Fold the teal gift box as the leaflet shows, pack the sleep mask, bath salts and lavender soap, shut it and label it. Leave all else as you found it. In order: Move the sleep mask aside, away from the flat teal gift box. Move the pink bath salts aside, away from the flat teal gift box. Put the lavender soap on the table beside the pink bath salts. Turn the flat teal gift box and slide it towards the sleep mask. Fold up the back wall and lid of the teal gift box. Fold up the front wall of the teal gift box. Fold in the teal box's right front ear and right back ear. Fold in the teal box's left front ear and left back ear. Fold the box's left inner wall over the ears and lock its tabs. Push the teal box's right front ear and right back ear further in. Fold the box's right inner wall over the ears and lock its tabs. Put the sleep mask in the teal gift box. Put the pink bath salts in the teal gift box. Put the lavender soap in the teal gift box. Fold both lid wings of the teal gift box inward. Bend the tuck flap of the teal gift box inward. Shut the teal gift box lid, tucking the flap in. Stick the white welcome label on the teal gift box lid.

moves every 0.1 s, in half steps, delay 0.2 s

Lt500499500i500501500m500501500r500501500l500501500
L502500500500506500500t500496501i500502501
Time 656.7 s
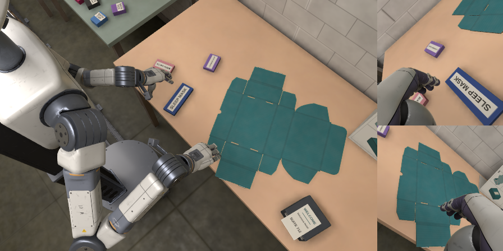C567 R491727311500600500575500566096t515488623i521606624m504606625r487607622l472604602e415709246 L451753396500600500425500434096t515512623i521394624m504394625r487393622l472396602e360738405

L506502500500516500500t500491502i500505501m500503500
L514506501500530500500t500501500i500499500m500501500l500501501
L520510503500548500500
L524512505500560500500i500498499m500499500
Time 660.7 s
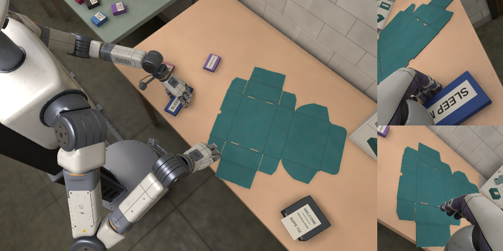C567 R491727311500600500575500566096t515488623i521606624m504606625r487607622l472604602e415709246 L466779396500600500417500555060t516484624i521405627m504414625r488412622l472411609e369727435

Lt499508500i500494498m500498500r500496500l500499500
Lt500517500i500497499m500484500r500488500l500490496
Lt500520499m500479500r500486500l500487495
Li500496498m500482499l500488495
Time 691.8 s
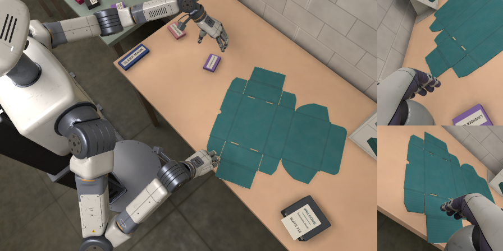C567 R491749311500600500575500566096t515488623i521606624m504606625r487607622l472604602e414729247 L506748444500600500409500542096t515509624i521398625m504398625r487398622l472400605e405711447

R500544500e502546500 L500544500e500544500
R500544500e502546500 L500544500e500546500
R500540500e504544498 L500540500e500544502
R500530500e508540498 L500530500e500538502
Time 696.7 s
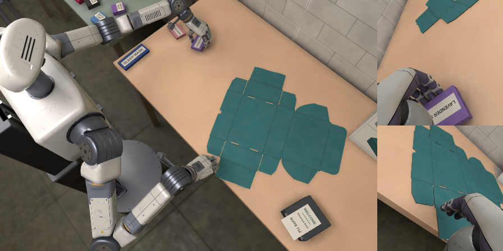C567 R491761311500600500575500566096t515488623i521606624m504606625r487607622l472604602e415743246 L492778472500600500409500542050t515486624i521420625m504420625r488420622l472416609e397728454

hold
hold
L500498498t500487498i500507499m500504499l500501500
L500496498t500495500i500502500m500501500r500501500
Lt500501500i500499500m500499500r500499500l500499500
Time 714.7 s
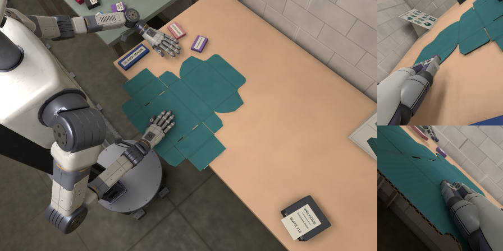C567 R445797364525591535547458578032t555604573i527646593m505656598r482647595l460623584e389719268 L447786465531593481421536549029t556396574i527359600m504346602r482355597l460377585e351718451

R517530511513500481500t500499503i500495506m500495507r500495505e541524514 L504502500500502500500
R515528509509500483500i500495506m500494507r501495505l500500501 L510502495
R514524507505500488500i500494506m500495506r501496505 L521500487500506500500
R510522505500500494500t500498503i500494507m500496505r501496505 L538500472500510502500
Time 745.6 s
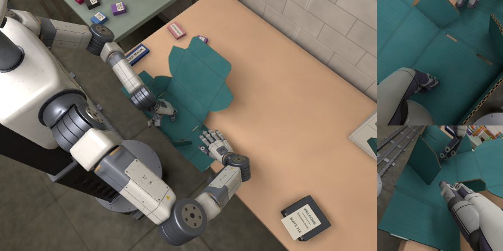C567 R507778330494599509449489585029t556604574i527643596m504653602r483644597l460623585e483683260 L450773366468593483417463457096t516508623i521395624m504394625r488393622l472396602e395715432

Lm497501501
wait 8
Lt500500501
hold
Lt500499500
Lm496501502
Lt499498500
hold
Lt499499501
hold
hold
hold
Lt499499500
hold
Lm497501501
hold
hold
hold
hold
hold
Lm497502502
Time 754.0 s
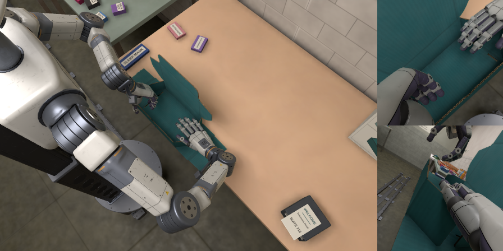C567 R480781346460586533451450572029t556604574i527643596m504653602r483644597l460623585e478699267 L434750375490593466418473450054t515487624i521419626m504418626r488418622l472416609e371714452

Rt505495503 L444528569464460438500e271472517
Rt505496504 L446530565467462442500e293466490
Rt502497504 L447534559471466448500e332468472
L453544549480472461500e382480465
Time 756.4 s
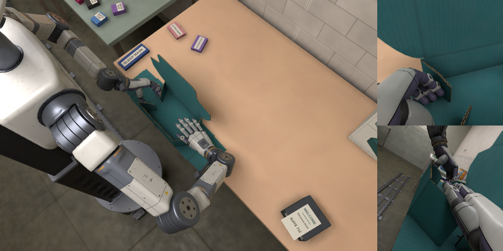C567 R479781346461586533451451572027t550606574i527643596m504653602r483644597l459623585e478699267 L440774395538584461427501432054t516488625i521418626m504418625r488418622l472416609e344717452

Rt505496504
Rt504497504l498494506 Lt500501499i500499500
Lt500506499i500494500m500496500r500495500l500496500
L506502498t500521499i500480500m500484500r500484500l500488497
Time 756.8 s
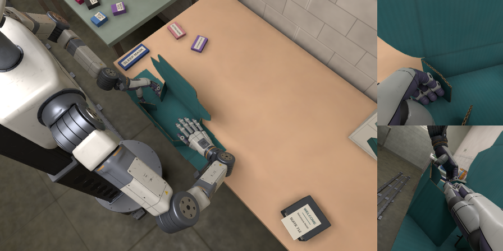C567 R480781346461586533451451572027t549606574i527643596m504653602r483644597l460622586e478699267 L440774395537584460427500432054t517488625i522419625m504418625r488418622l472416609e344717453

Rt504496504l499495506 L508502496502500502500t500530497i500474499m500478500r500480500l500484495
Rt505496503 L512502491t500528495i500478497l500488495
Rl498495505 L513502489504500504500t500520493i500488496r500491499l500493497
Rt503497503l498495506 L513502487504500506500t500512495i500492497l500497498
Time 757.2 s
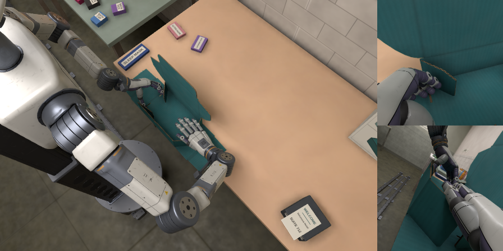C567 R480781346461586533451451572028t551605575i527643596m504653602r483644597l460623585e478699267 L440774394537585461427500432094t517508624i521397625m504399626r488400622l472401605e345718452

L513500485506500508500t501507496i500496498m500499500
Rt503497503 L515500483504500506500t503503499i501500500
Rt502497503 L515500485504500506500t504500501i500503501
Rl498492509 L511502489t502499501i500505502
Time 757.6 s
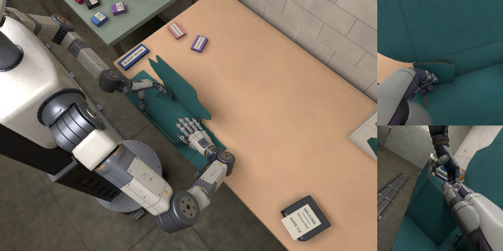C567 R480781346461586533451450572028t551605575i527643596m504653602r483644597l460625583e478699267 L442773392534587464427500432096t513516620i521389622m504395626r488394621l473399604e348719451

Rt502498503 L508502494502500502500t504498501i500506502
Rl497491509 Lt504498501i500506502
Rt502498502l497491509 Lt504498501i500502501
Rt502498502 Lt502498500i500499500
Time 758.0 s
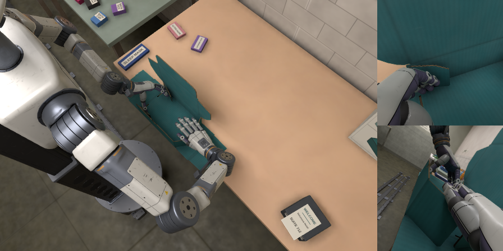C567 R480781346461586533451450572028t549605575i527643596m504653602r483644597l460625583e478699267 L443774391532588466427500432096t517513622i521396624m503395626r488394621l473400604e352720449

Rt503498502l498494505 Lt502498500m501499499
Lt500498500i500499500
Lt499499500i500499500m501498499
Rl498494505 L502502502t499499500
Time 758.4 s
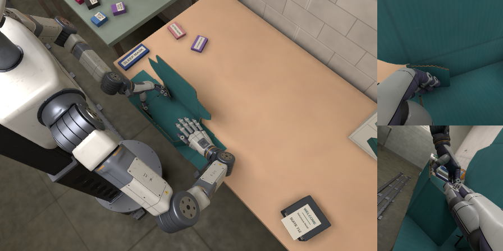C567 R479781346461586532451451572027t549606574i527643596m504653602r483644597l460621587e478699267 L443774391532588466427500432096t520509623i521396625m504396625r488394621l473400604e352720449

Rt503497503 L500502504498500500500
Rl498495505 L496502508498500498500
Rt504497503l497497504 L493502512496500496500
L491502515494500494500
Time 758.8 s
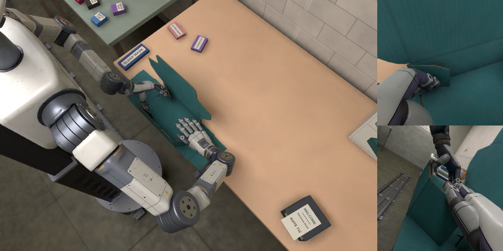C567 R479781346461586532451451572027t549606574i527643596m504653602r483644597l460620587e478699267 L443773391532588465427500432096t519507623i521396625m504395625r488394621l473399604e351720449

Rt504497504 L489502515494500494500m500500501
Rt504496504l498495506 L489504517494500496500i500499500
Rt505496504l498495505 L491502517494500496500i500498499
Rt505495503 L491502517494500496500
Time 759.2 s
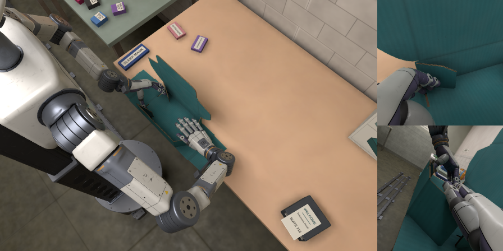C567 R479781346461586532451451572027t550606574i527643596m504653602r483644597l460623585e478699267 L440773393536585462427501432096t518507623i521396625m504394625r488394621l473399604e346719451

Rt505496503 L491502515496500494500e479488511
Rt506495503l498495505 L491504513496500494500t499501499i501495498
Rt506496504l498495506 L491502513496500496500i501494498
L491502513494500496500i501493498
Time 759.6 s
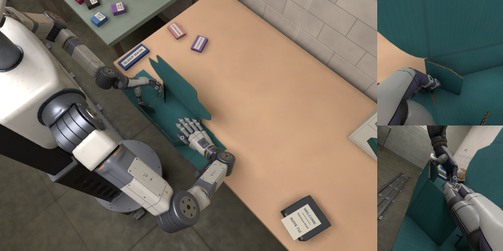C567 R480781346461586532451451572028t550605574i527643596m504653602r483644597l460622585e478699267 L438774397539582459427501432095t518506623i521399626m504394626r488394621l473399604e341716453

Rl498495506 L493502512494500496500t500501500
Rt503497503l498495506 L491504515494500496500
Rt502497503l498493507 L493502514496500496500t499503501i500498499
L493502514496500496500t498504501i500501501
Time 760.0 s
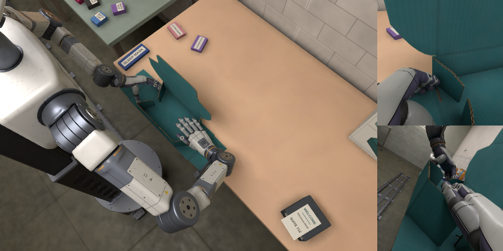C567 R480781346461586533451451572028t552605575i527643596m504653602r483644597l460625583e478699267 L436774399541580456427500432096t517507623i521393624m504394626r488394621l473399604e337715454

Rt503498503 L493502512496500496500i500503501
Rt503498503 L495502510
Rt502498503l497495505 L496502506498500498500
Rt501497503 Li500498499
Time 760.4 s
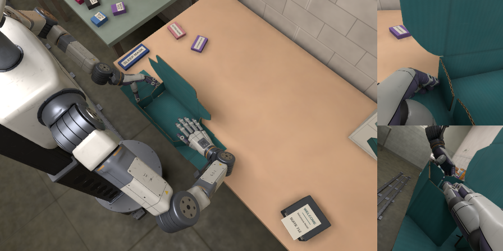C567 R479781346461586532451451572027t551606574i527643596m504653602r483644597l460622586e478699267 L433774401543577454427500432096t515511623i521397625m504394626r488394621l473399604e332713455

hold
Rt504496503 L504502502
hold
Rt505497504
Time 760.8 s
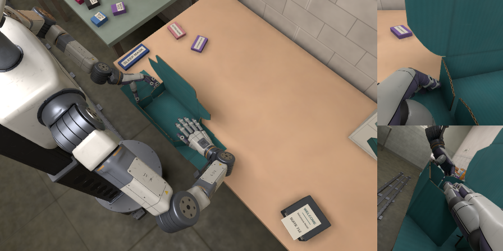C567 R479781346461586532451451572027t549606574i527643596m504653602r483644597l460622585e478699267 L433774402544577454427501432096t515511623i521399626m504394626r488394621l473399604e331713455

Rt503497504
Le494504494
Rt502496504 Le477516477
Le462526460
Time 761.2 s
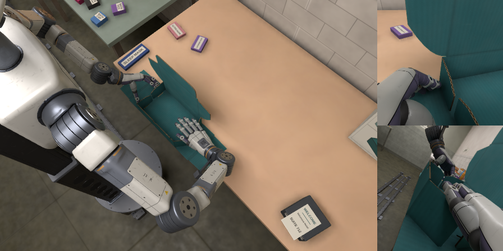C567 R479781346461586532451451572027t550606574i527643596m504653602r483644597l460622585e478699267 L433774402544577454427501432096t515511623i521399626m504394626r488394621l473399604e331713455

Le455530451
Rt503497504 Le457530444
Le461530442
Rt502498503 L504502500e462528440
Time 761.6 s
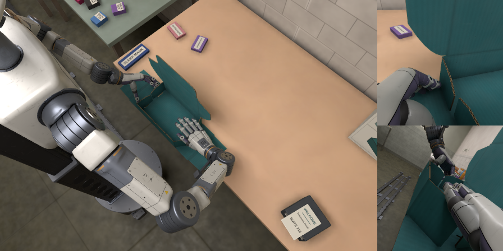C567 R479781346461586532451451572028t549605574i527643596m504653602r483644597l460622585e478699267 L433774402544577453427500432096t515511623i521399626m504394626r488394621l473399604e324718446

Le466528438
Le468526434
Le472524432
Le481516447
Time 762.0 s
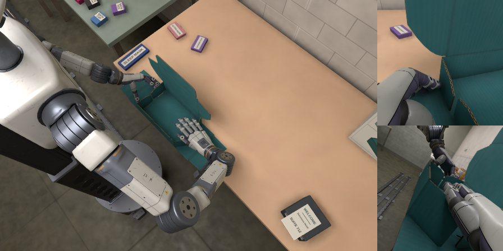C567 R479781346461586532451451572027t549606574i527643596m504653602r483644597l460622585e478699267 L433774402544577453427500432096t515511623i521399626m504394626r488394621l473399604e318722438

hold
hold
hold
hold
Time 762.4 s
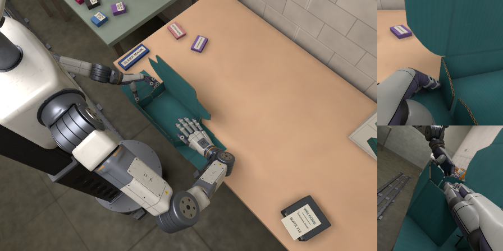C567 R479781346461586532451451572027t548606574i527643596m504653602r483644597l460622585e478699267 L433774401544577453427501432096t515511623i521399626m504394626r488394621l473399604e315725428

Rl498496505 L490492507t500494501i500501500m500504500r500506500l500505502
L473480512t500486501i500508500m500512500r500513500l500511505
L447472517506504496500i500507499r500513500l500511504
L427472516515510489500i500506498m499511499r500513500l499507502
Rl499492509 L415484513531520480500i500507499m499511500r500512500l500506500
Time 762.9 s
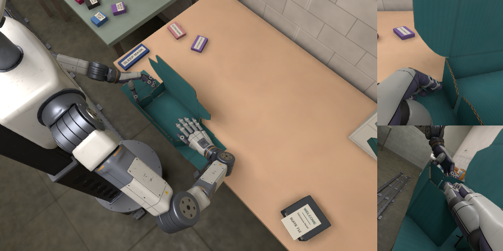C567 R479781346461586533451451572027t549606575i527643596m504653602r483644597l459625582e478699267 L428770403544577454426502432079t515500624i521408626m505404626r488406621l473409609e309722430

L412500505545528473500i500510500m500511500r500505500l500504500
L414516497554534467500t499496498i500506500m500505500r500504500
L411526493560538462500t500498500i500501500m500501500
L409532491560540464500t500490500i500505500m500504500
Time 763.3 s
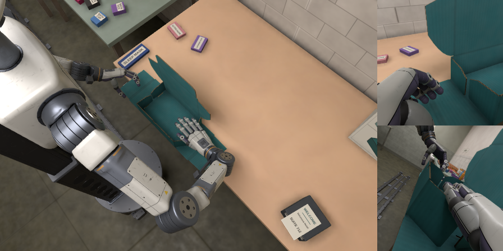C567 R479781346461586533451451572027t549606575i527643596m504653602r483644597l460623585e478699267 L413768406550580465420526446065t515496625i521416625m504416625r488415621l473416609e295713426

L403536492560538466500t500495500i500502500m500502500
L408534495560536466500i500501500
Rl499495506 L412532497558534467500
L430536500548528469500
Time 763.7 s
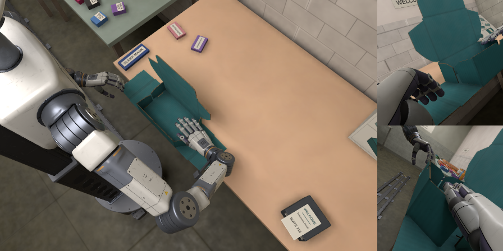C567 R479781346461586533451451572027t548606575i527643596m504653602r483644597l460623585e478699267 L392774405564576485423563491055t515488624i521419625m504418625r488417621l473416609e284708384

Rl499493507 L452542501537518476500
Rt503498502 L480560501523506483500
L500576500513494489500
L514586501508486492500
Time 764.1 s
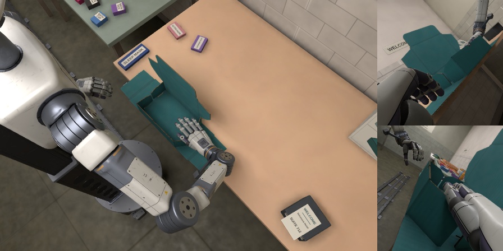C567 R479781346462586533451451572027t548606575i527643596m504653602r483644597l460623585e478699267 L381780405574567494435574519055t515489624i521419625m504418625r488417621l473416609e286710379

L518584503506486494500
L525562513502488496500e545540517
L533536524e528530528
Rt503497503 L544516537e522524533
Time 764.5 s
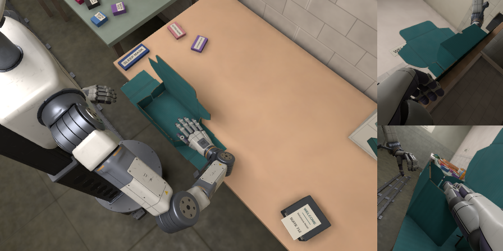C567 R479781346461586532451451572027t549606574i527643596m504653602r483644597l461622586e478699267 L383796405578562504438577518055t515489624i521418625m504418625r488417621l473416609e297719377

Rl498495506 L555504545
L549492541
Rt503497504l498494506 L536482532
Rt502498503 L521464517502502500500
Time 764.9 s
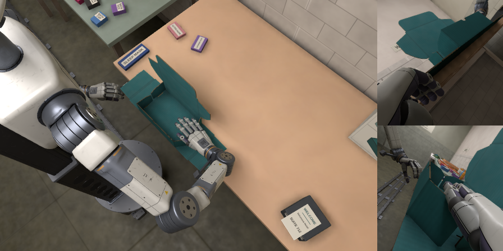C567 R479781346461586532451451572027t549606574i527643596m504653602r483644597l460624584e478699267 L392799413579562505439577517055t515489624i521418625m504418625r488417621l473416609e303725383

L516444507502506500500
Rl498495505 L514428499500514502500
Rt502497503 L518420495498520502500
L526418492494528502500
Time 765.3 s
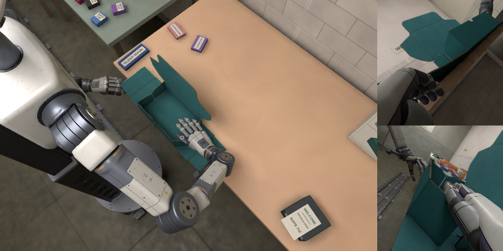C567 R479781346461586533451451572027t549606574i527643596m504653602r483644597l460622586e478699266 L395791416579562504439577519055t515489624i521418625m504418625r488417621l473416609e301724385

L535420486492538502500
Rt501498503 L545428481490546507500
Rt500498503 L554436473488550507500e515498615
L562448466486552509500e541510612
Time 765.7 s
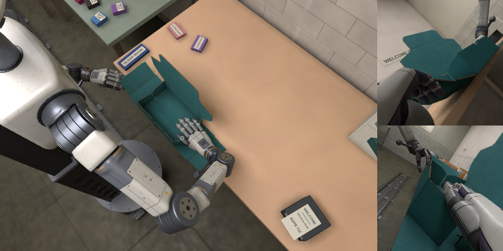C567 R480781346461586533452451572027t550605574i527643596m504653602r483644597l459622586e478699266 L400775413577563485443577529055t515489624i521418625m504418625r488417621l473416609e293719396

Rl499496505 L566456462486552509500e562520601
L568468462491546511500
Rt502498504l500495505 L564480462492538508500
Rl500495506 L550490469496526504500
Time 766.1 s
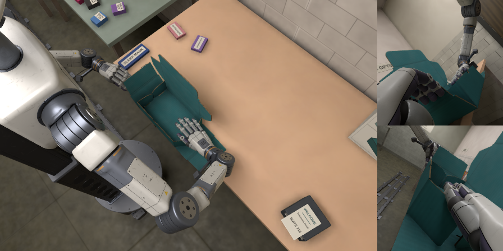C567 R479781346461586533452451572027t548606574i527643596m504653602r483644597l459624584e478699266 L412764404561564453452577543055t515489624i521418625m504419625r488417621l473416609e302721422

Rl500495506 L537494478498516502500
Rt499498503 L523498485m500496501
Rl500493507 Lm500495501
Rt497499503 Lm500494501
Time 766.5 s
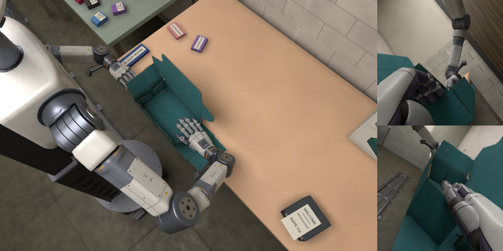C567 R480781346461586533452450572028t553605574i527643596m504653602r483644597l459625583e478699266 L418762399553564444457577547053t515489624i521418625m504422625r488417621l473416609e310724427

Rt496500503l500494506
Rl500495505 Lm500494500
L504504500m500494500
Rt497499503 L500504504m500493500
Rl501496505 L495504512500498500500
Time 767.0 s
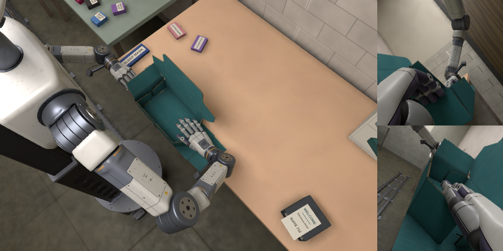C567 R480781345461586533452450572028t553605574i527643596m504653602r483644597l459621587e478699266 L419762399553564444457577547054t515488624i521418625m504420625r488417621l473416609e311724427

L487504521500494500500
Rt496499503l501496505 L481506525500492500500
Rt497499503l500496504 L480506527500492500500
R496530496492498500500l499496504 L481506525500494502500m500500501
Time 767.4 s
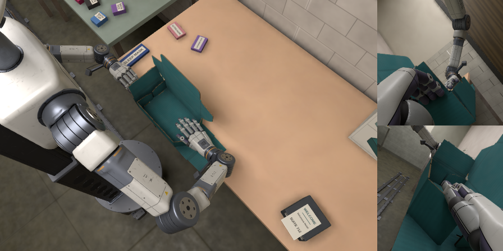C567 R480781346461586533452450572028t551605574i527643596m504653602r483644597l461622586e478699266 L417763401553564445456577547057t515488624i521418625m504415625r488417621l473416609e310723427

R496528496494500500500 L487504523m500501501
R498524498496500498500l498497504 L493502514500498500500
R498522498496500496500 L498502508500498500500m500501500
R498522498498500496500l498497504 Lm500501500
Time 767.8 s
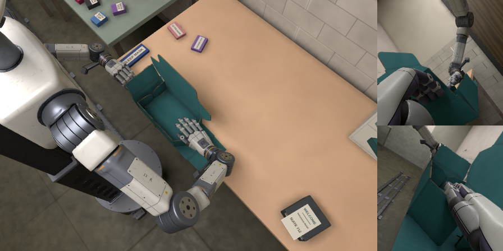C567 R479781346461586533451451572027t548606574i527643596m504653602r483644597l461622586e478699266 L413763406555564447454577545057t515488624i521418625m504415626r488417621l473416609e306721427

R498522498 Lm500502499
Rl499495505
R498522496t501498503l499494507
Rl499495505
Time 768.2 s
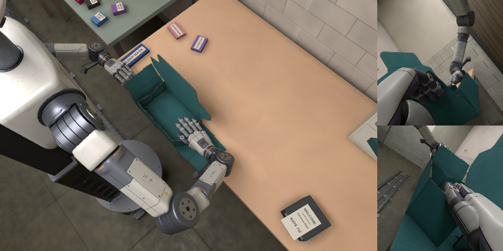C567 R480781346464587534450451571027t548606574i527643596m504653602r483644597l460623585e478699266 L413763407556564447454577544055t515488624i521418625m504418625r488417621l473416609e305721427

Rt502498503l499497503
Rt502498502l499496504
Rl499498502
R498522498496500498500t502498502
R498522498498500498500l499498502
R500520498500500496500l499498501
R500518498500500496500
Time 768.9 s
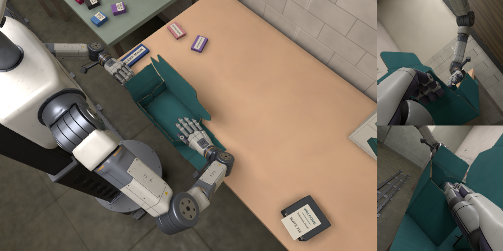C567 R480781346464587534450451571027t548606574i527643596m504653602r483644597l460621587e478699266 L413763407556564447454577544055t515488624i521418625m504418625r488417621l473416609e305721427

R500518500502500494500l499500500 L502500500
R502516500504500492500l500501499
Rl500501499
R502516500502500494500l501501500 Lm500499501
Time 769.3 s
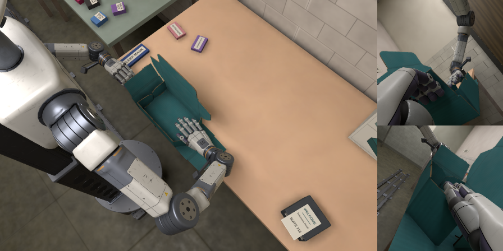C567 R480781346465587535449451571027t549606574i527643596m504653602r483644597l460620587e478699265 L413763407556564447454577544055t515488624i521418625m504418625r488417621l473416609e305721427

Rt500498504
hold
Rl500499501 L502502500
hold
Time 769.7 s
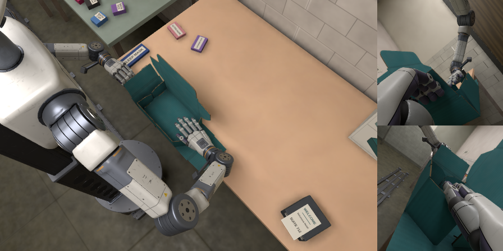C567 R480781347468587537447451569027t550606574i527643596m504653602r483644597l461623585e477698265 L413763407556564447454577544055t515488624i521418625m504418626r488417621l473416609e305721427

Rt501497504
Lm500500499
Rl499501499
Rl499501498
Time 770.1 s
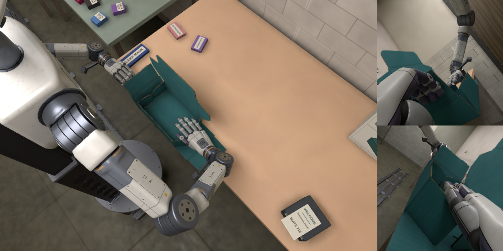C567 R480781347468587537447451569027t550606574i527643596m504653602r483644597l461622587e477698265 L412763407556564447454577544055t515488624i521418625m504418626r488417621l473416609e305721427

R500518498500500496500t501498503
R500518500502500494500l499500498
R500518500504500494500l499501498
R502516500504500494500l499501497
R502516500502500494500l499501497
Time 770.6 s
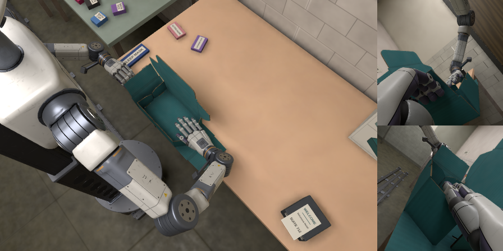C567 R481781347469587539447451569027t550606574i527643596m504653602r483644597l461622587e477698264 L412763407556564447454577544055t515488624i521418625m504419625r488417621l473416609e305721427

R502516500502500494500l499501496
Rl499502496 Lm500499501
Rl500502495
Rl500502495
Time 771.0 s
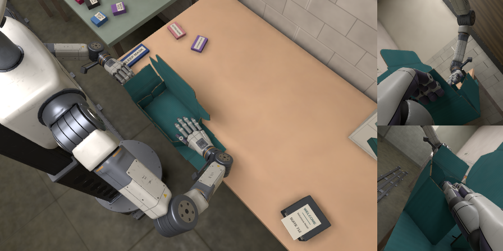C567 R480781347471587540446451568028t552605574i527643596m504653602r483644597l460623585e477698264 L412763407556564447454577544055t515488624i521418625m504419625r488417621l473416609e305721427

Rl500499501 Lm499499500
Rl500498504
Rl500499503
Rl501499502 L506500496
